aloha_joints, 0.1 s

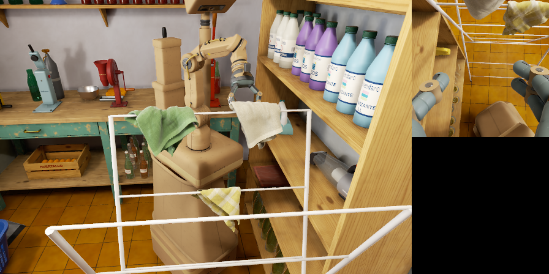R joints -14 -14 88 -56 88 109, 357 -37 1105, 59 -35 -73, -51 -86 0, 60, tips 0 -38 122, 10 37 123, -10 37 123. Torso joints 316. Camera 903 -681 1453, -66 57 -48, 65 76 0
[-0.241, -0.242, 1.542, -0.971, 1.542, 1.902, 0.57, 0.000, -0.038, 0.122, 0.010, 0.037, 0.123, -0.010, 0.037, 0.123, 0.316]

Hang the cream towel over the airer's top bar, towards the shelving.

[-0.255, -0.251, 1.530, -0.972, 1.587, 1.873, 0.57, 0.000, -0.038, 0.122, 0.010, 0.037, 0.123, -0.010, 0.038, 0.123, 0.316]
